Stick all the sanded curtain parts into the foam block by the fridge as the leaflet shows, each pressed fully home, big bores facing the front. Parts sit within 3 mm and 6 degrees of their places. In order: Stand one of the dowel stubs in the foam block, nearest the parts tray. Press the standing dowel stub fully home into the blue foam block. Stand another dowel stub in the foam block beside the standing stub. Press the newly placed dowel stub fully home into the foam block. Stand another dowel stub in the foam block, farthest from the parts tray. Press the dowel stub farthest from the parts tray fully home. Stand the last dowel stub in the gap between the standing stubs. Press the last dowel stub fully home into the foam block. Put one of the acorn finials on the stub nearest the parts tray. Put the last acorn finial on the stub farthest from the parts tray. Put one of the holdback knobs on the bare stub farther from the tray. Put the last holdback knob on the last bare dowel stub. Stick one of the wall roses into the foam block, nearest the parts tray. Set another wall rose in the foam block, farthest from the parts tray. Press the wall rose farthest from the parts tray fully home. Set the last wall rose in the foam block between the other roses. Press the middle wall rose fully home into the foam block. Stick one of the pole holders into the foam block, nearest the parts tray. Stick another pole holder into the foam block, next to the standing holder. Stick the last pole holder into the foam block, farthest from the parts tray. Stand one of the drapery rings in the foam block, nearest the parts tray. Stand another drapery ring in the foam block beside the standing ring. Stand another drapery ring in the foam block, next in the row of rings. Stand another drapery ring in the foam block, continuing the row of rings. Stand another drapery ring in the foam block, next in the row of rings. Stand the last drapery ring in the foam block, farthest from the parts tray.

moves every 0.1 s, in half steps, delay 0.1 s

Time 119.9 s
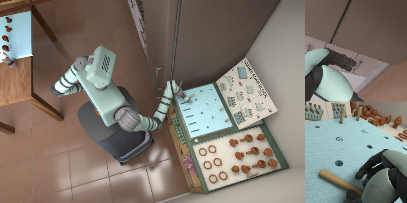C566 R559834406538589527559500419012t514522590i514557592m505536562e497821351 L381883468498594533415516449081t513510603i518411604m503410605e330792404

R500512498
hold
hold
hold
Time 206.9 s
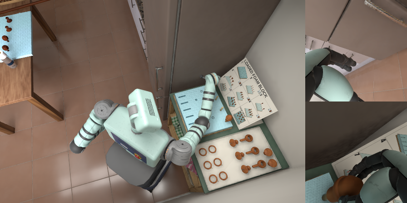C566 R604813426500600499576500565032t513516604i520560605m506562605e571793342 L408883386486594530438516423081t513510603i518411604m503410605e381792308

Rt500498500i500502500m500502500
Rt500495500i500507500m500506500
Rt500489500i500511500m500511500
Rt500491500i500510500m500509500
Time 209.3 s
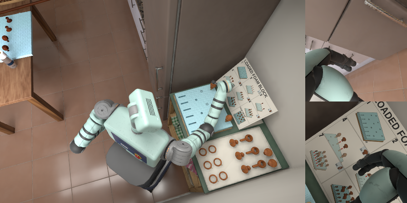C566 R620801402500600500583500556068t513499605i521579605m506579605e577796333 L408883386486594530438516423081t513510603i518411604m503410605e381792308

R558498416498514499500
R556496415500512500500
R556496415500512500500
R556498415498514499500
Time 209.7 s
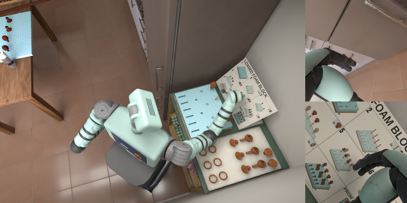C566 R633801384500600501588500548068t513499605i521579605m506579605e581800323 L408883386486594530438516423081t513510603i518411604m503410605e381792308

R556498415498514499500e524502450
R556496415500512500500
R556496415500512500500
R555496417498512499500
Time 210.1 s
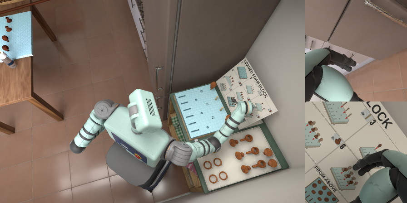C566 R646801365500600501592500539068t513499605i521579605m506579605e586801312 L408883386486594531438516423081t513510603i518411604m503410605e381792308

R555498417498512499500
R555498417500512500500
R555500417500512500500
R555502417498514499500
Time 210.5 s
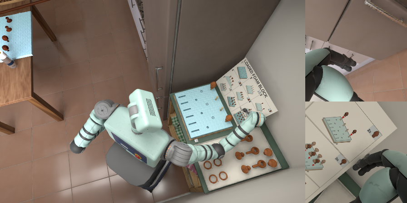C566 R659801346499600500595501531068t513499605i521579605m506580605e590800302 L408883386486594531438516423081t513510603i518411604m503410605e381792308

R553508417499514498500
R553514419501512498500
R552522421500512500500
R552530423500512500500
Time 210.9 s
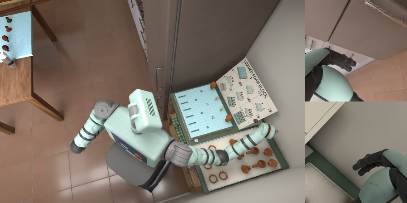C566 R671804328499600500598501521068t513499604i521579605m506580605e593797292 L408883386486594531438516423081t513510603i518411604m503410605e381792308

R548540428499510498500
R543550433499510498500
R536564443501510498500
R528574458501506498500
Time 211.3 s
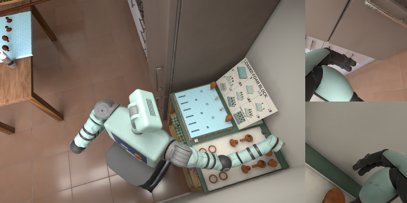C566 R682815312499600500599501513068t513499604i521579605m506580605e594794284 L408883386486594531438516423081t513510603i518411604m503410605e381792308

R517566476499504498500
R505552489
R499528498
R498508501
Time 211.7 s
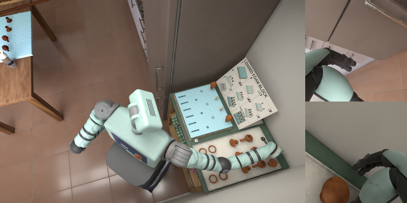C566 R685829306500600500599500510068t513499604i521579605m506580605e593795282 L408883386486594531438516423081t513510603i518411604m503410605e381792308

hold
hold
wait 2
R497496503
R497496505
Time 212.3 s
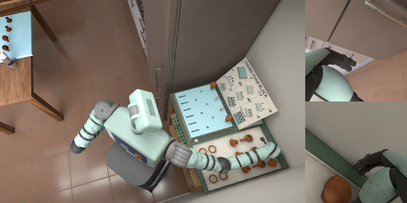C566 R685829306500600500599500510068t513499604i521579605m506580605e593796281 L408883386486594531438516423081t513510603i518411604m503410605e381792308

hold
hold
R498510501
R498526501
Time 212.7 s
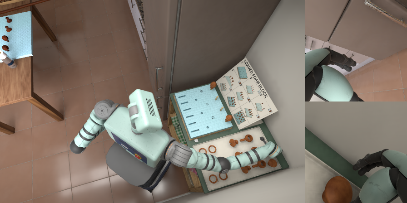C566 R685830307500600500599500510068t513499604i521579605m506580605e593796282 L408883386486594531438516423081t513510603i518411604m503410605e381792308

R498528501
R498522499
R498510499
hold
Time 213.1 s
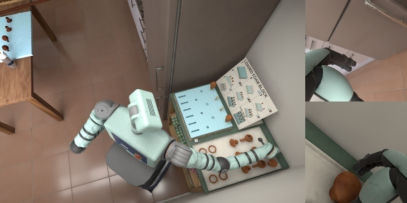C566 R685836307500600500599500510068t513499604i521579605m506580605e592797282 L408883386486594531438516423081t513510603i518411604m503410605e381792308

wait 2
Rt500505500i499495500m500494500
hold
Rt500505500i500495500m500495500
Rt500505500i500495500m500495500
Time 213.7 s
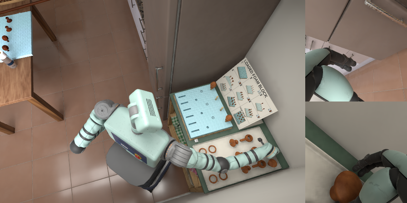C566 R685836307500600500599500510061t513502605i520576605m506575605e592797282 L408883386486594531438516423081t513510603i518411604m503410605e381792308

Rt500505500i500495500m500495500
Rt500505500i500495500m500495500
Rt500504500i500495500m500495500
Rt500499500i500495500m500500501
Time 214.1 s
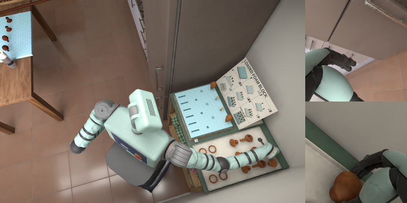C566 R685836307500600500599500510050t513507605i520570605m506570605e592797282 L408883386486594531438516423081t513510603i518411604m503410605e381792308

Rt500504500i500499500m500499500
Rt500512499i500497499m500496499
Rt501518498i499494499m499493498
Rt501517498i499493499m499493498
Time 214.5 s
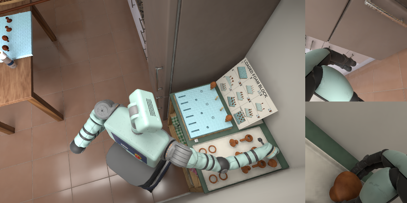C566 R685836307500600500599500510048t513509604i520569605m506569605e592797282 L408883386486594531438516423081t513510603i518411604m503410605e381792308

R498494501t501518498i499491500m500490499
R498486501t501517498
R498480501
R499476502i499491499m500491498
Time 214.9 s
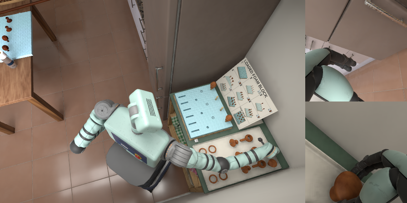C566 R685835307500600500599500510046t513509604i520568606m506568606e592797282 L408883386486594531438516423081t513510603i518411604m503410605e381792308

R500480500
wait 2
R498496501
hold
R497482503
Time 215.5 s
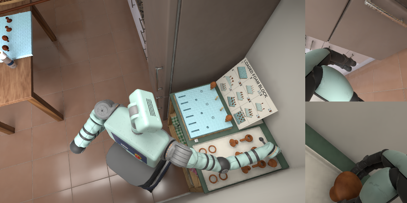C566 R685832307500600500599500510046t513509604i520568605m506568605e593797282 L408883386486594531438516423081t513510603i518411604m503410605e381792308

R495460505500498500500
R486438515500492500500
R475422531500484500500
R462420548499476502500
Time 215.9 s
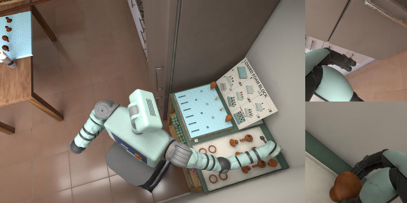C566 R684825309500600500599500513046t513509604i520568605m506568605e593796281 L408883386486594531438516423081t513510603i518411604m503410605e381792308

R452430562499468502500
R446446572500460500500
R440458577500458500500
R437470581501456502500
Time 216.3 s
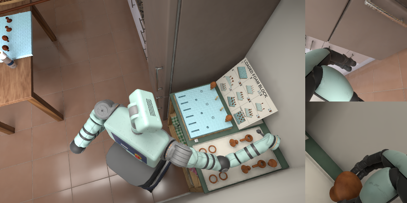C566 R674810321501600500593500536046t513509604i520568605m506568605e593797284 L408883386486594531438516423081t513510603i518411604m503410605e381792308

R435480582501454502500
R434486584501454502500
R434490586501454502500
R434494586499454502500
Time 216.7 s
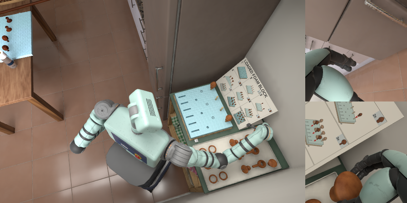C566 R660806339500600500576500565046t513509604i520568605m506568605e591799289 L408883386486594531438516423081t513510603i518411604m503410605e381792308

R434498584500454500500
R434496584502454501500
R434496586501454502500
R434496586501454502500
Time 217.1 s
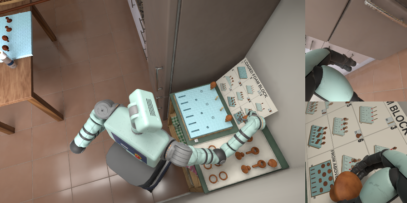C566 R646806357501600499549500587046t513509604i520568605m506568605e591800295 L408883386486594531438516423081t513510603i518411604m503410605e381792308

R434498586501454502500
R434498584502454501500e491494558
R434496584502454501500e487492563
R434496584500456500500e490488561
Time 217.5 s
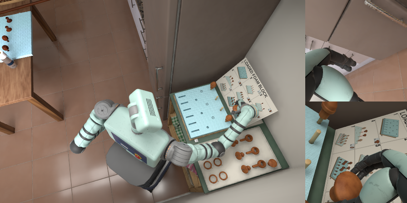C566 R632806376500600500517500599046t513509604i520568605m506568605e589799306 L408883386486594531438516423081t513510603i518411604m503410605e381792308

R435498582500456500500e489484563
R435498580502456501500e485480562
R438496577502458501500e484476562
R451502561502466501500
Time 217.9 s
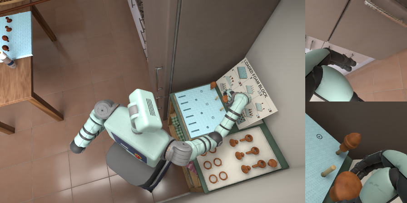C566 R618806395500600500482500598046t513509604i520568605m506568605e587795320 L408883386486594530438516423081t513510603i518411604m503410605e381792308

R469510537502480501500
R485510517500490500500
R495504503
hold
